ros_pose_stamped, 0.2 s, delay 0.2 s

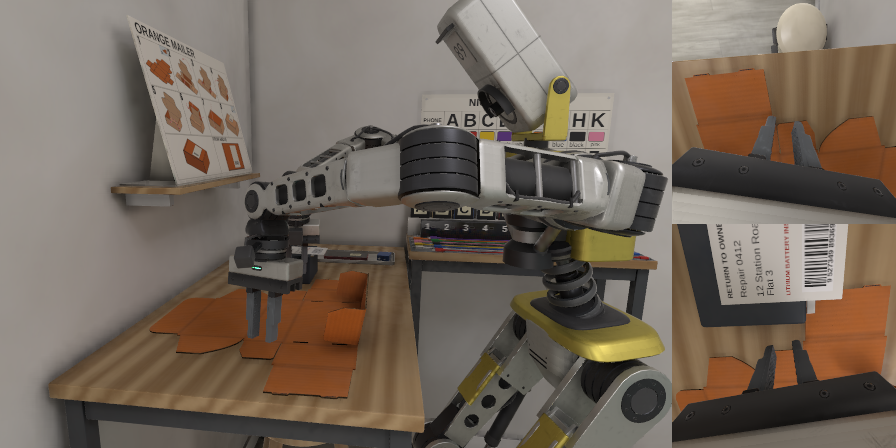R 482 -253 56, 0 -14 -99, -100 7 -1, 24. L 545 107 57, 7 10 -99, 85 -53 0, 24. Base. Camera 505 743 349, -12 -98 -18, -99 12 1
right_pose: {position: {x: 0.4816, y: -0.2526, z: 0.0556}, orientation: {x: 0.680, y: -0.730, z: 0.051, w: 0.046}}
right_gripper: {position: 0.0237}
left_pose: {position: {x: 0.5455, y: 0.1067, z: 0.0570}, orientation: {x: -0.873, y: -0.484, z: -0.054, w: 0.030}}
left_gripper: {position: 0.0239}
base: {forward: 0.0000, left: 0.0000, turn_left: 0.000}

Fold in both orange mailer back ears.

right_pose: {position: {x: 0.4828, y: -0.2546, z: 0.0511}, orientation: {x: 0.667, y: -0.742, z: 0.053, w: 0.049}}
left_pose: {position: {x: 0.5659, y: 0.1043, z: 0.0525}, orientation: {x: -0.817, y: -0.572, z: -0.061, w: 0.034}}
base: {forward: -0.0001, left: 0.0000, turn_left: 0.000}
